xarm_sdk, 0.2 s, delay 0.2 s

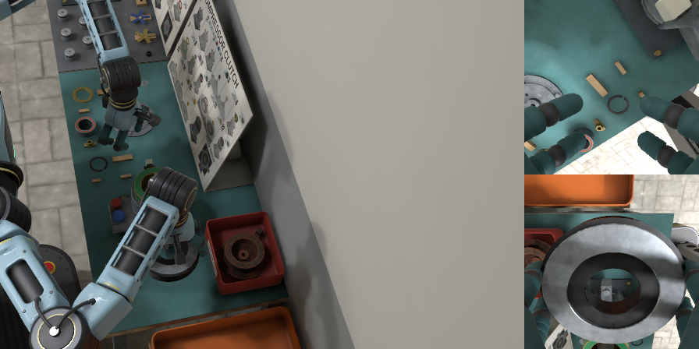R 370 -315 242, 0 0 -100, -100 9 0, 112, tips 18 -63 131, 19 67 130, -19 67 130, -19 -64 131. L 373 46 141, 0 -1 -100, -70 -72 0, 42, tips 19 28 113, 19 -30 114, -19 -30 114, -19 30 115. Base. Camera 135 -960 1553, 30 48 -82, 93 -35 13
right.set_servo_cartesian([369.7, -315.4, 242.1, 179.9, 0.1, -94.9])
right.set_gripper_position(850)
right.move_thumb(18.3, -63.3, 130.7)
right.move_index(18.6, 66.8, 129.7)
right.move_middle(-18.6, 66.6, 129.9)
right.move_ring(-18.6, -63.7, 131.0)
left.set_servo_cartesian([372.6, 45.6, 140.6, 179.9, -0.5, -44.2])
left.set_gripper_position(318)
left.move_thumb(18.6, 28.4, 112.6)
left.move_index(18.6, -29.6, 114.1)
left.move_middle(-18.6, -29.7, 114.3)
left.move_ring(-18.6, 30.4, 114.5)
base.move(0.0, 0.0, 0.0)

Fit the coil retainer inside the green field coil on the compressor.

right.set_servo_cartesian([369.3, -315.2, 245.0, 179.9, 0.0, -94.9])
right.set_gripper_position(754)
right.move_thumb(17.4, -25.1, 134.1)
right.move_index(20.6, 10.7, 131.7)
right.move_middle(-16.6, 6.6, 130.9)
right.move_ring(-16.6, -8.7, 131.0)
left.set_servo_cartesian([360.8, 118.3, 105.7, 179.9, -0.1, -33.8])
left.set_gripper_position(274)
left.move_thumb(18.6, 27.6, 112.9)
left.move_index(18.6, -27.9, 112.6)
left.move_middle(-18.6, -27.9, 112.7)
left.move_ring(-18.6, 27.6, 112.4)
base.move(-0.1, 0.1, 0.0)
